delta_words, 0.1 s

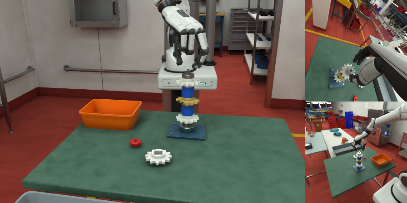R 121 237 1038, -1 100 0, 74 1 -67, 53, tips 21 29 177, 34 104 178, 9 104 178, -14 57 94, -31 56 84. Base. Camera 517, -1 35 94, 100 2 0

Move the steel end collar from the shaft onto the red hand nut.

R right 1 down 30 away 1 tipaway 0 close 1t500500500i500500500m500500500r500500500l500500500 B500500500
